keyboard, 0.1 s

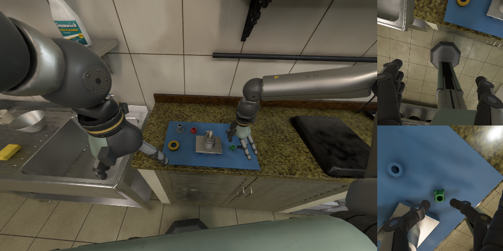R 238 541 369, 4 100 -4, 58 -6 -81, 34, tips 0 -27 145, 23 102 129, 0 25 146, -23 101 131. L -138 306 146, 0 100 0, 99 0 10, 126, tips 0 76 145, 23 -74 147, 0 -74 147, -23 -74 147. Base. Camera 608, 0 74 67, 100 0 0

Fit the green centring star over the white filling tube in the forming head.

R> f6 x5 middle 0 -1 0 ring 0 -1 1
